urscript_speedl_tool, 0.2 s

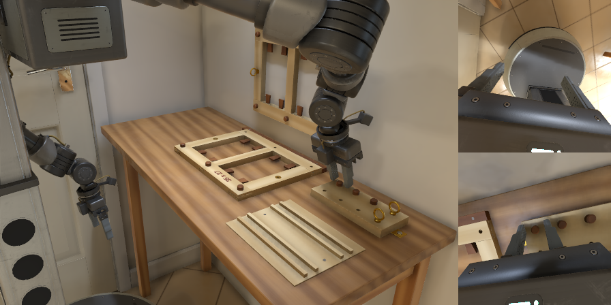R 269 433 819, 29 94 18, 54 0 -84, 35. L -413 730 1036, 18 98 -4, 63 -15 -77, 110. Base. Camera 1270, 0 41 91, 100 0 0

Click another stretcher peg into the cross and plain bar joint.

speedl(in_tool([0.000, 0.001, 0.002, 0.00, 0.00, 0.00]), a=5) # right
rq_move(254) # right
speedl(in_tool([0.000, 0.000, 0.000, 0.00, 0.00, 0.00]), a=5) # left
rq_move(0) # left
set_base([0.000, 0.000, 0.00])
